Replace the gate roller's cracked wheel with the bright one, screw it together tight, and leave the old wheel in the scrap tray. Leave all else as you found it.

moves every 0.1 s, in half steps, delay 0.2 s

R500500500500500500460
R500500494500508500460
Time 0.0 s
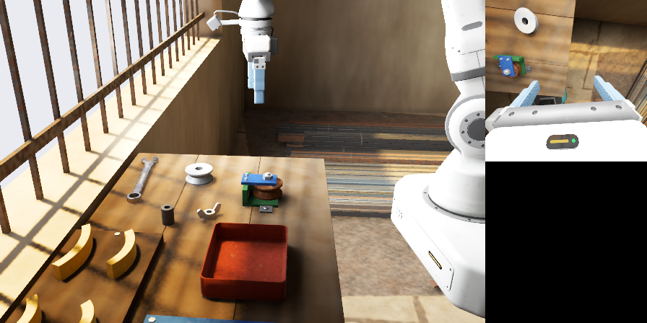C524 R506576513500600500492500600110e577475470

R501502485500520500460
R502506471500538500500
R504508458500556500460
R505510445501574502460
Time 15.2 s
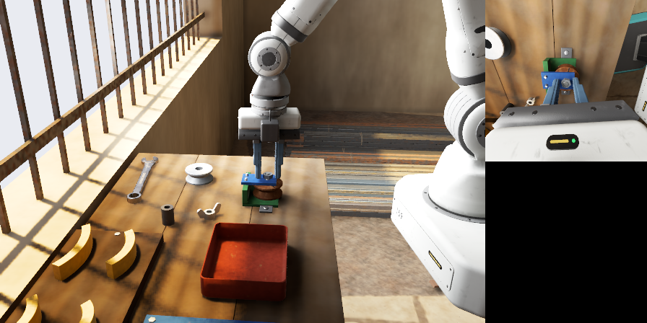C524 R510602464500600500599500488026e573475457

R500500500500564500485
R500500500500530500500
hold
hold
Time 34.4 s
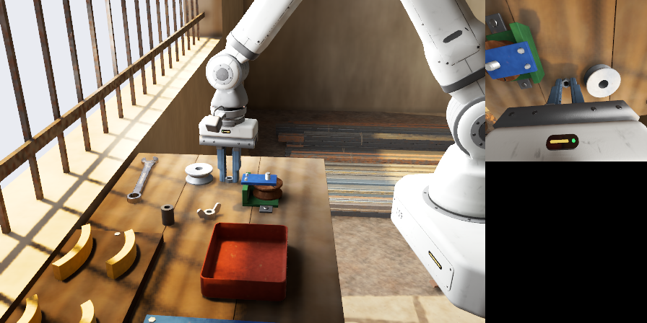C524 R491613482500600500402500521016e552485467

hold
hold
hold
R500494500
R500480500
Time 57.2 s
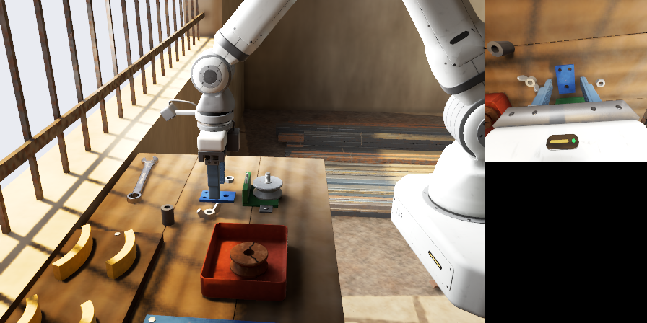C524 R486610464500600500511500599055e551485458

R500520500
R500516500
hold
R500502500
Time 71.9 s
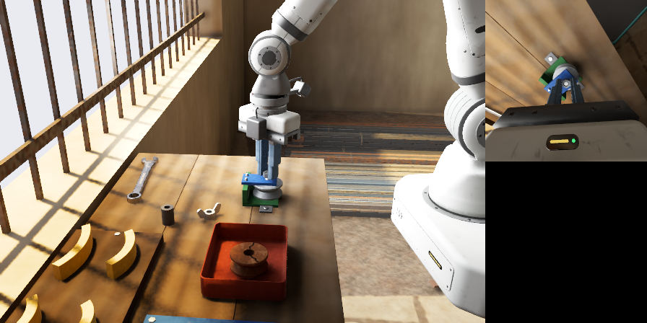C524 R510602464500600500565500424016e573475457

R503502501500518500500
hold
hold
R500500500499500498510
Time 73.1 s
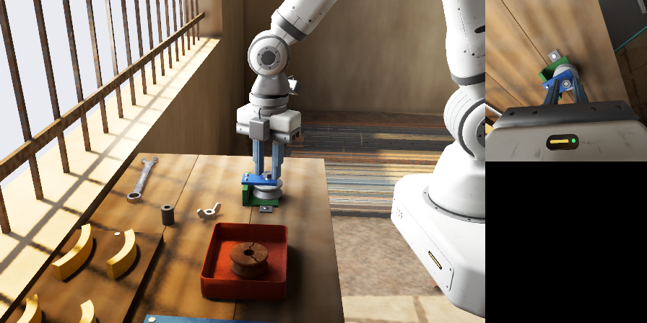C524 R510602464500600500590500457026e573475457

R500500500503382501500
R500500500500380500500
R500500500500380500500
R500500500500382500500
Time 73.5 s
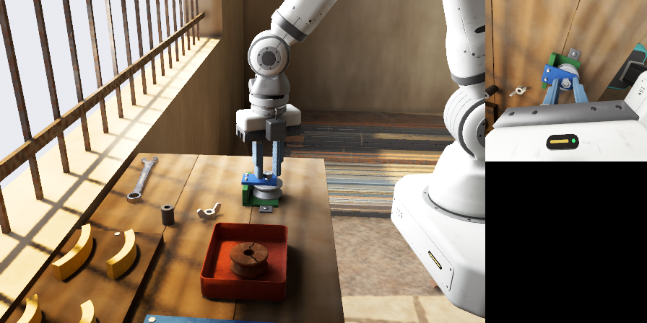C524 R510602464500600500594500533026e573475457

R500498500500382500500
R500498500502382499500
R500500500502382499500
R500500500500382500500
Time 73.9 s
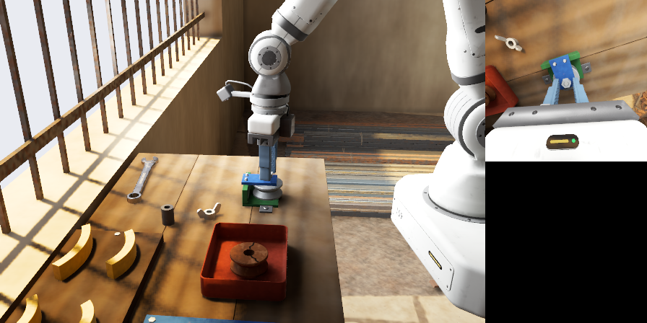C524 R510602464500600500532500595026e573475457

R501500502500382500500
R501500502502382499500
R500500500502382499500
R499500498500382500500
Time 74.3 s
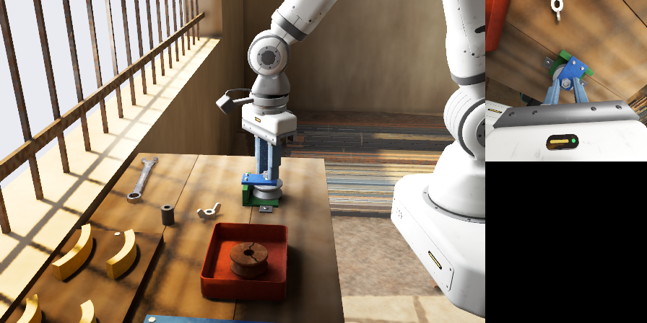C524 R510602464500600500446500584026e573475457

R500500500500382500500
R500500500500382500500
R500500500500384500500
R500500500500398500500
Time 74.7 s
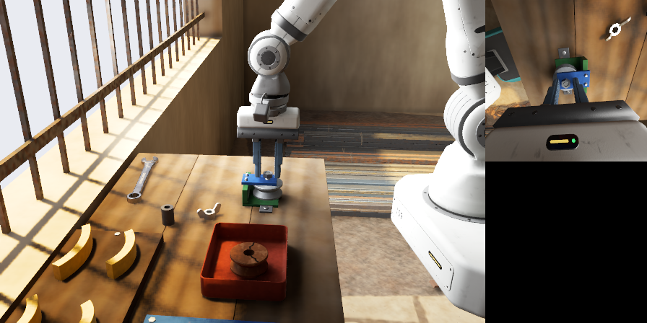C524 R510602464500600500400500500026e573475457

R500498500501418502485
R500498500501452502500
hold
hold
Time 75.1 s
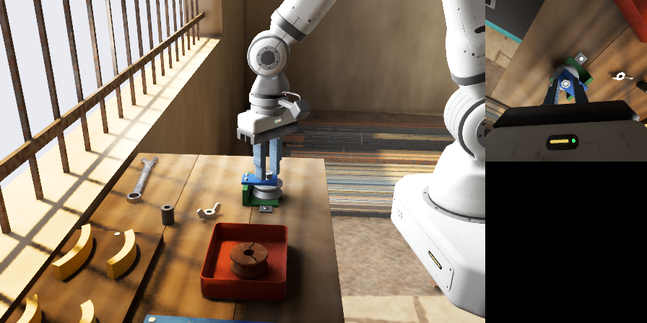C524 R510602464500600500428500431026e573475457

hold
hold
R500500500500508500494
R500500500500550500500
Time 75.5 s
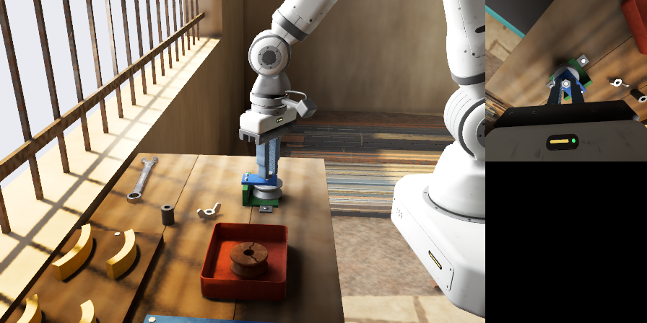C524 R510602464500600500433500426016e574475457

R500502500500594500500
R500502500500614500500
R500502500498618501500
R500502500498618501500
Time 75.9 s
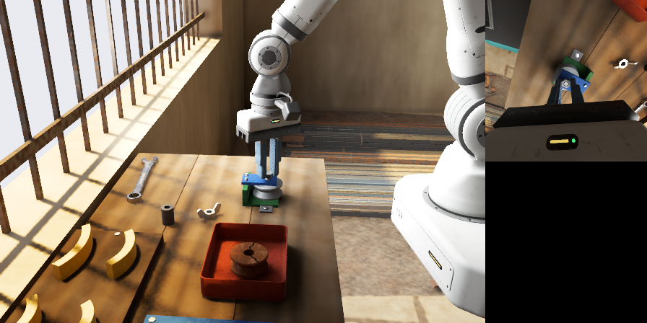C524 R510602464500600500406500465016e573475457

R500502500498618501500
R500502500498618501500
R500502500498618501500
R500500500500618500500
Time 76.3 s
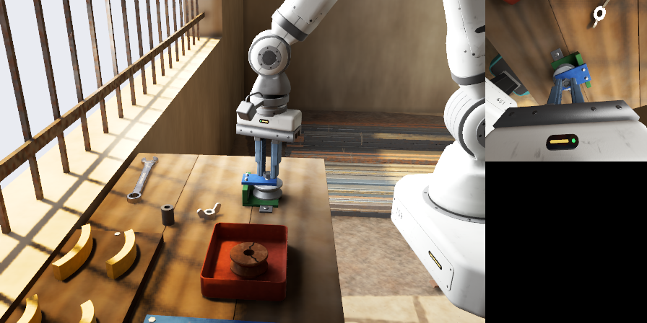C524 R510602464500600500414500551016e573475457

R500500500500620500500
R500500500498620501500
R500500500498618501500
R500500500498618501500
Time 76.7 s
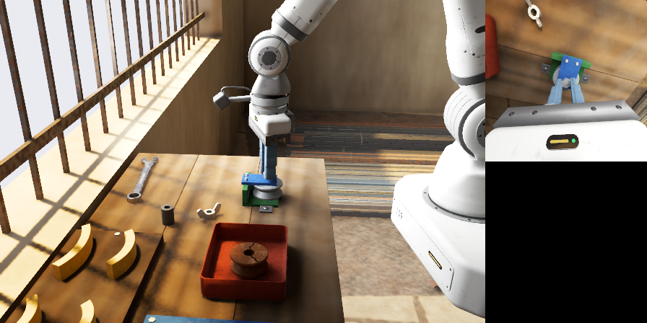C524 R510602464500600500487500599016e573475457

R500500500498618501500
R500500500498618501500
R500500500498618501500
R500500500498618501500
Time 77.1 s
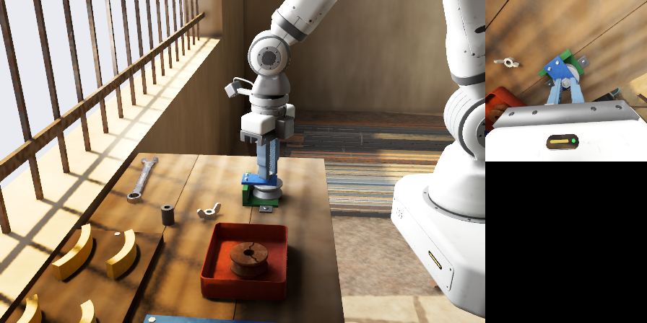C524 R510602464500600500569500572016e573475457

R500500500498618501500
R500500500500618500500
R500500500500620500500
R500500500501620502500
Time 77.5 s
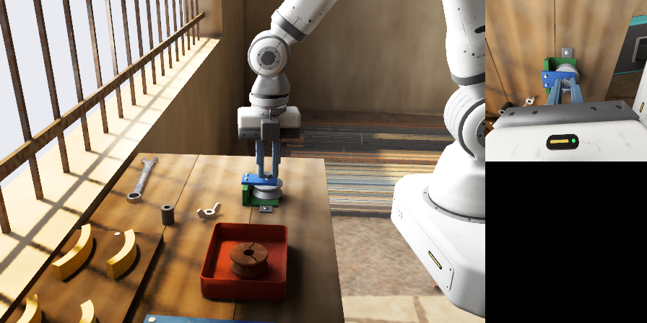C524 R510602464500600500600500491016e573475457

R500500500500616500500
R500500500498600501500
R500500500501580502510
R500500500500548500500
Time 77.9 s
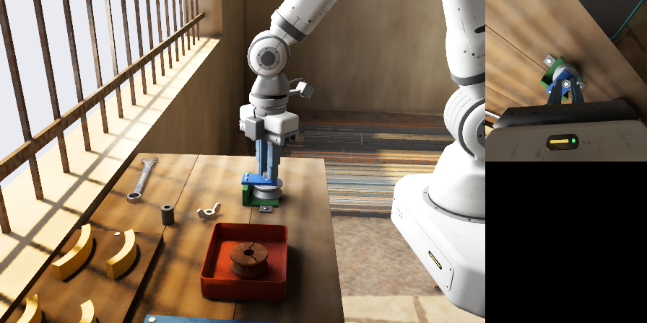C524 R510602464500600500557500418016e573475457

hold
hold
R500500500500492500500
R500500500500450500500
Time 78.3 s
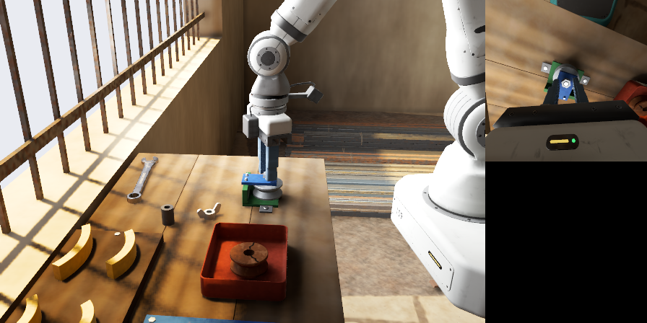C524 R510602464500600500531500405026e573475457

R500500500500406500500
R500500500500386500500
R500500500500382500500
R500500500500380500500
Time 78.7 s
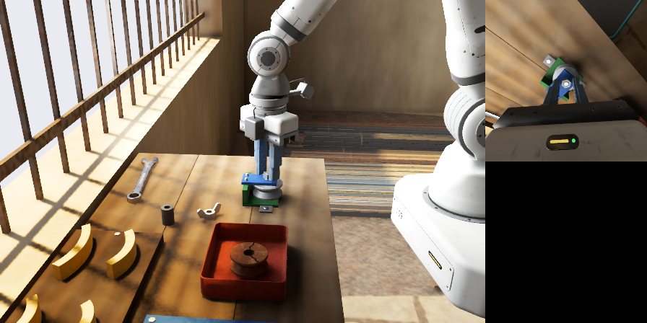C524 R510602464500600500571500429026e573475457

R500500500500382500500
R500500500500382500500
R500500500500382500500
R500500500500382500500
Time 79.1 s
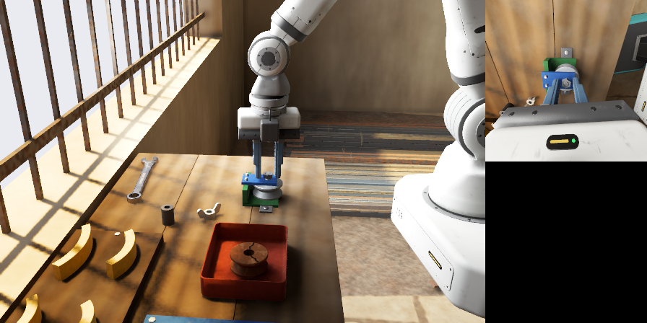C524 R510602464500600500599500511026e573475457

R500498500500382500500
R500498500502382499500
R500500500503382501500
R500500500500380500500
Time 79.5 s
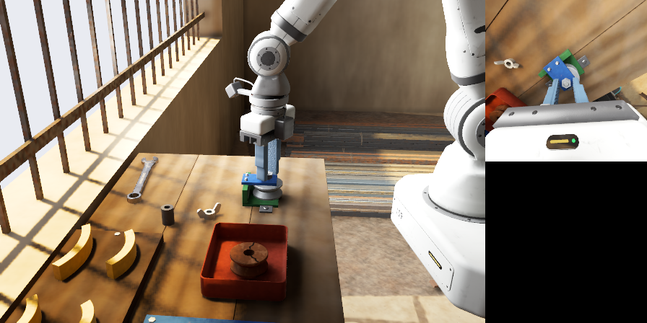C524 R510602464500600500553500585026e573475457

R500500500500380500500
R500500500500382500500
R500500500502382499500
R501500502502382499500
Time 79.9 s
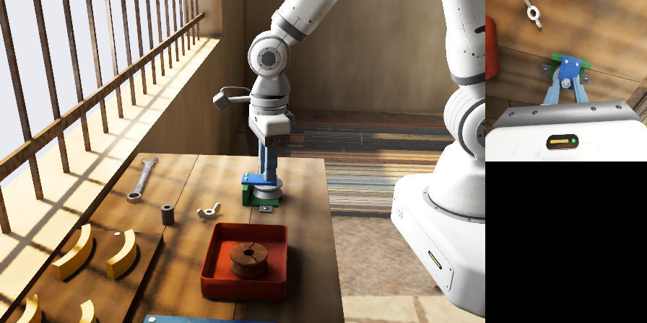C524 R510602464500600500466500594026e573475457

R500500500500382500500
R500498500500382500500
R500498500500382500500
R500500500500382500500
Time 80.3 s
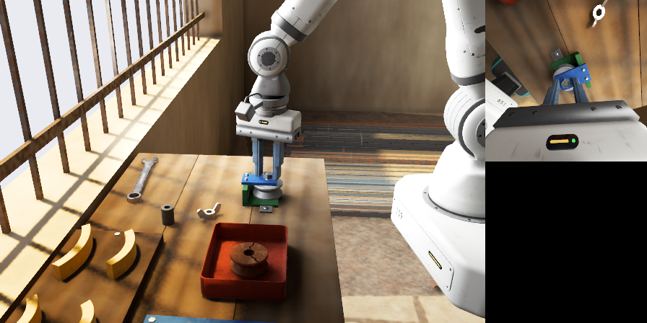C524 R510602464500600500405500533026e573475457

R500500500500384500500
R500500500503398501500
R500500500501418502500
R500500500500454500500
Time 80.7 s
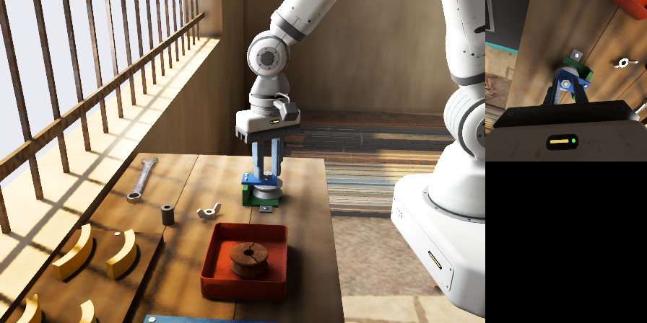C524 R510602464500600500414500448026e573475457

R500500500500484500500
hold
hold
R500500500500502500485
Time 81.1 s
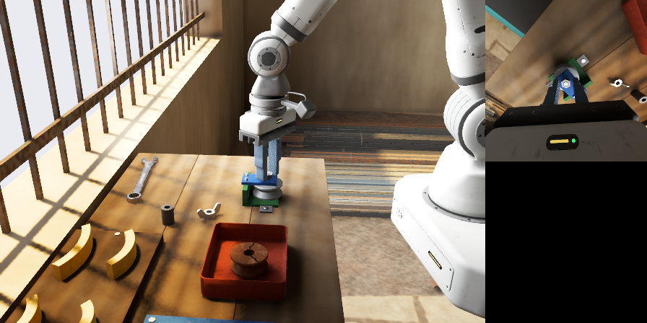C524 R510602464500600500433500425026e573475457

hold
hold
hold
hold
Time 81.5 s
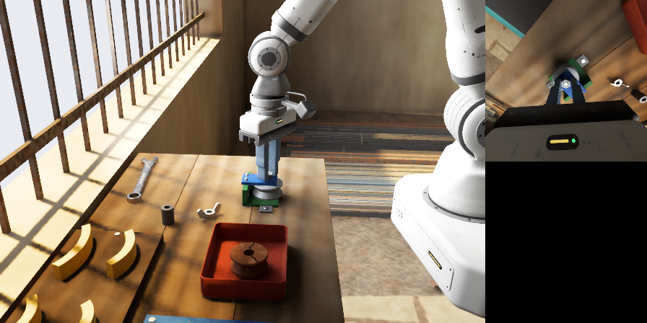C524 R510602464500600500433500426017e573475457

hold
R500498500500508500494
R500498500500550500500
R500498500500594500500
R500498500500614500500
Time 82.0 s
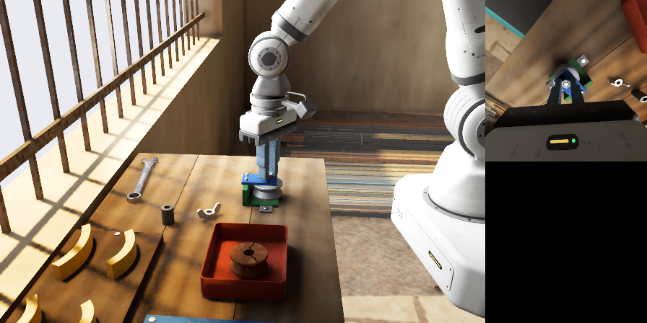C524 R510602464500600500431500428016e573475457

R500498500498618501500
R500498500498618501500
R500498500500618500500
R500498500500618500500
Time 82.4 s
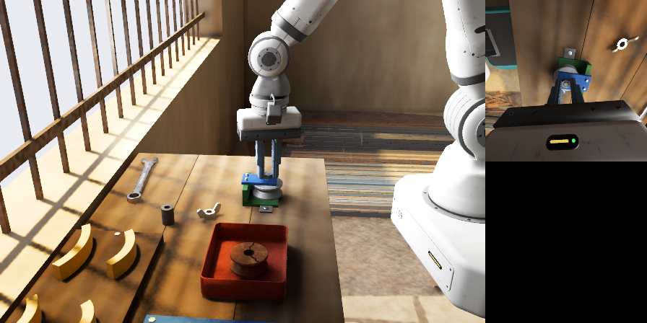C524 R510602464500600500400500498016e573475457

R500498500498618501500
R500498500498618501500
R500498500498618501500
R500498500500618500500
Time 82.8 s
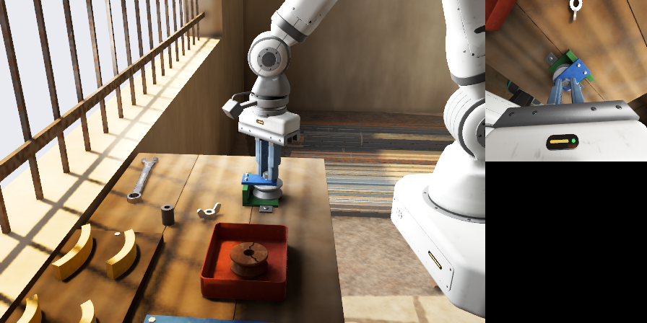C524 R510602464500600500436500577016e573475457

R500498500498618501500
R500498500498618501500
R500498500500620500500
R500498500498620501500
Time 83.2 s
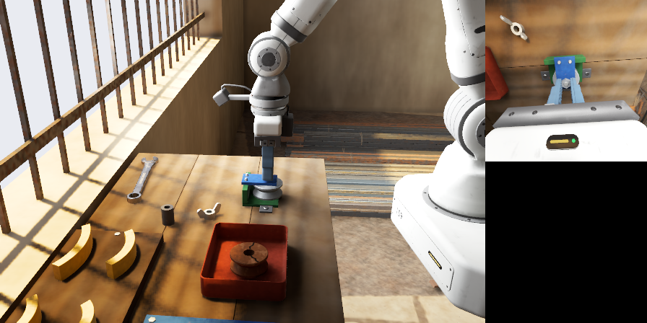C524 R510602464500600500509500600016e573475457

R500498500498618501500
R500498500500618500500
R500498500500618500500
R500498500498618501500
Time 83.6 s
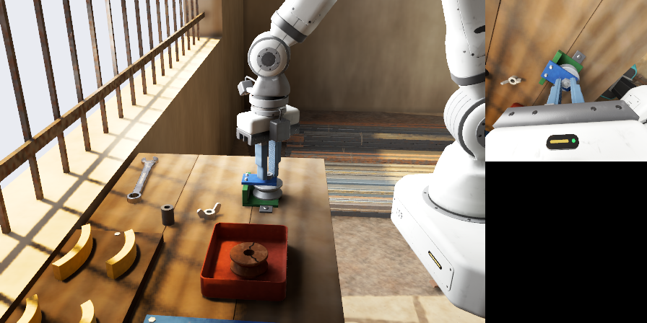C524 R510603464500600500589500545016e573475457

R500498500499618503500
R500498500501618502500
R500498500500616500500
R500498500500602500500
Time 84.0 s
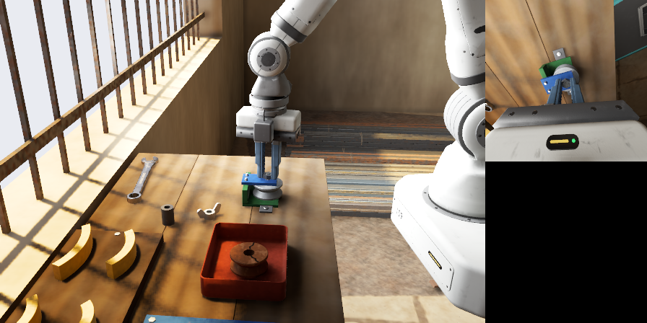C524 R510603464500600500591500459016e573475457

R500498500500582500510
R500498500500548500500
hold
R500500500
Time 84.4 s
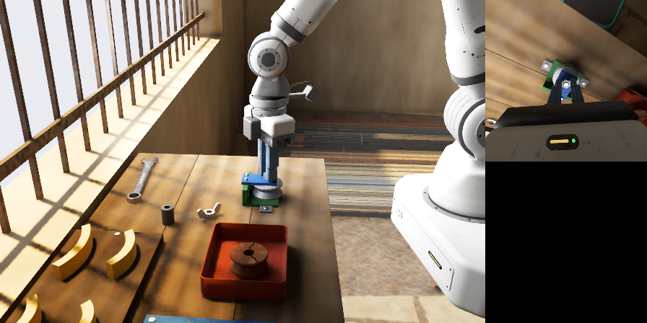C524 R510603464500600500537500407019e573475457

R500500500500492500500
R500500500500450500500
R500500500500404500500
R500500500500386500500
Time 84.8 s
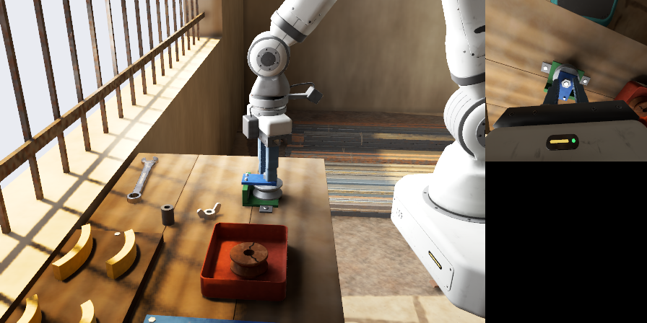C524 R510602464500600500533500405026e573475457

R500500500500382500500
R500500500500382500500
R500500500500382500500
R500500500500382500500
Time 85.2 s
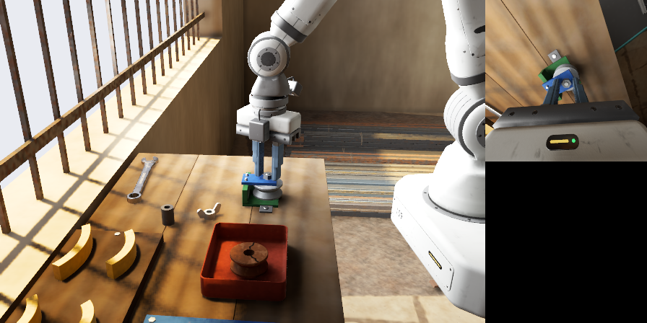C524 R510602464500600500590500457026e573475457

R500500500500382500500
R500500500500382500500
R500500500502382499500
R500498500502380499500
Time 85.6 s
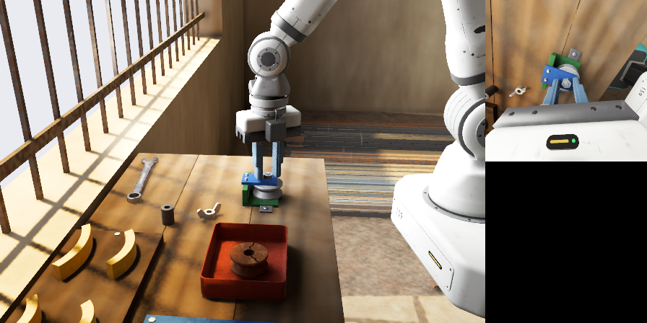C524 R510603464500600500590500544026e573475457

R500498500500380500500
R500500500500382500500
R500500500500382500500
R500500500500382500500
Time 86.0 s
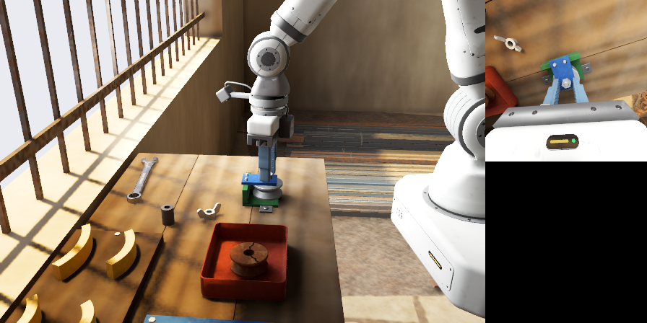C524 R510602464500600500532500595026e573475457

R501500502502382499500
R500500500502382499500
R500500500500382500500
R500500500500382500500
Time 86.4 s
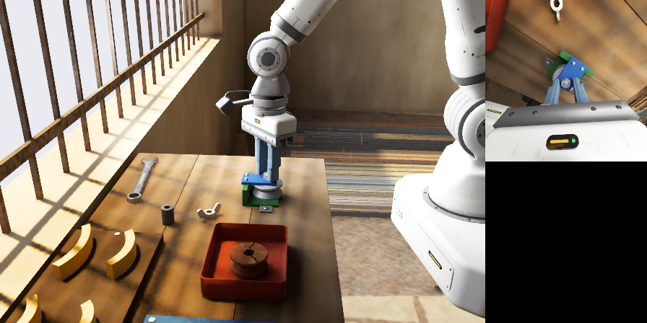C524 R510603465500600500437500578026e573475457

R502500499500382500500
R500498500500382500500
R500498500501384502500
R500500500501398502500
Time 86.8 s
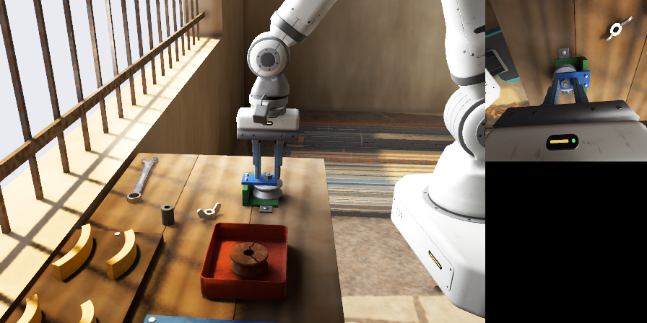C524 R510603464500600500400500500026e572475457

R500500500500418500485
R500500500500452500500
hold
hold
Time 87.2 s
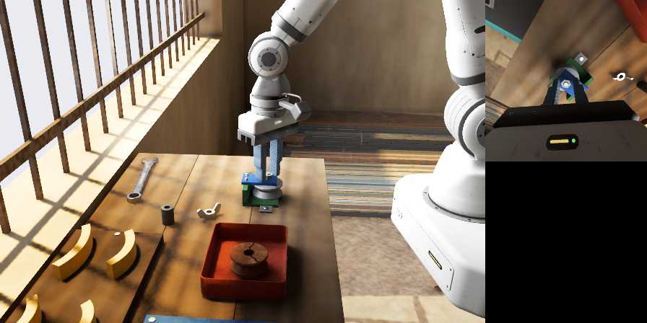C524 R510603464500600500423500436026e573475457

hold
hold
R500498500500508500494
R500500500500550500500
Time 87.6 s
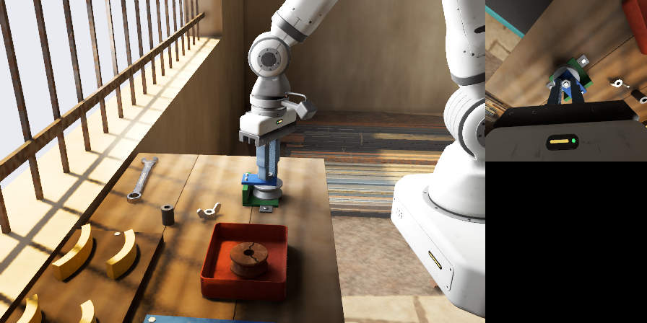C524 R510603464500600500433500426016e573475457

R500500500500594500500
R500500500500614500500
R500500500500618500500
R500500500498618501500
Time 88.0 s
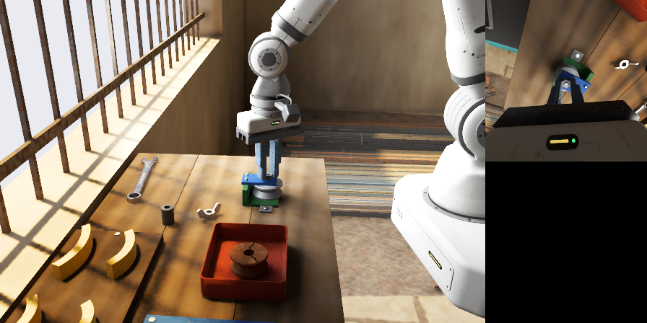C524 R510603464500600500406500465016e573475457

R500500500498618501500
R500500500498618501500
R500500500498618501500
R500500500498620501500
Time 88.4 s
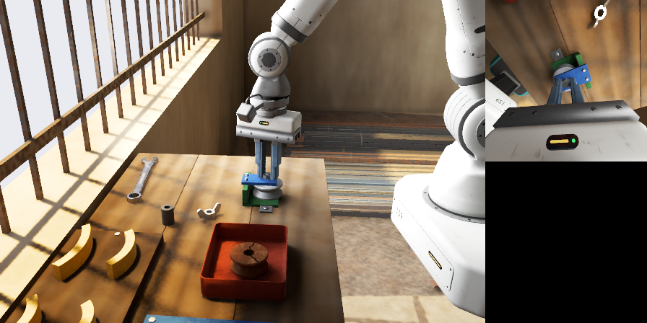C524 R510603464500600500414500551016e573475457

R500500500498620501500
R500500500498618501500
R500500500498618501500
R500500500498618501500
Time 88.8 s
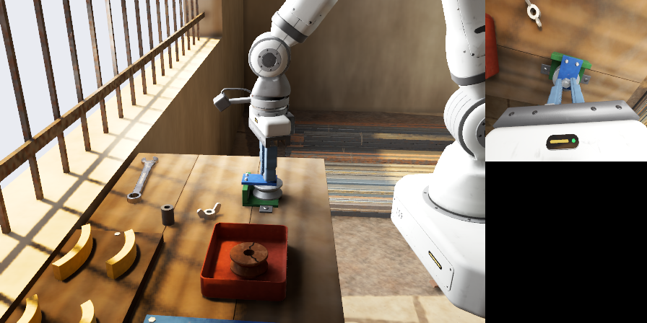C524 R510603464500600500487500599016e573475457

R500500500498618501500
R500500500498618501500
R500500500498618501500
R500500500498618501500
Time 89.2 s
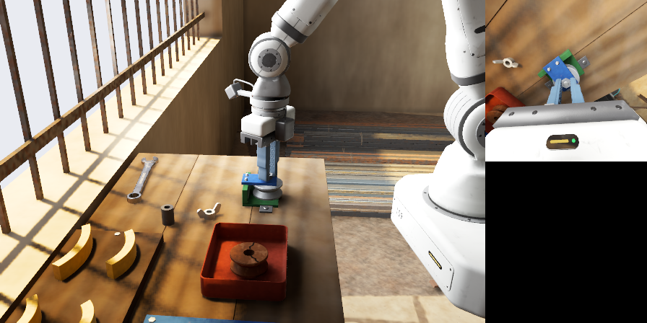C524 R510603464500600500569500572016e573475457

R500500500498620501500
R500500500498620501500
R500500500498618501500
R500500500498618501500
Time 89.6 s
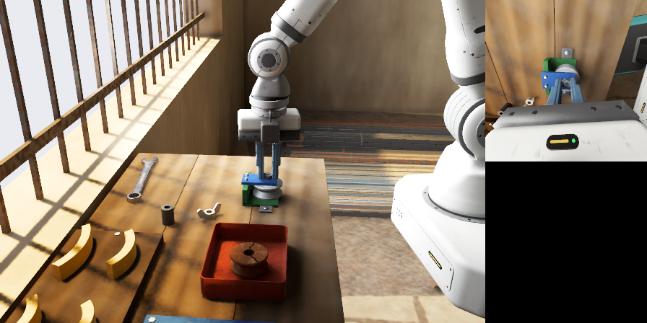C524 R510603464500600500600500491016e573475457

R500500500500616500500
R500500500500602500500
R500500500500582500500
R500498500500546500500
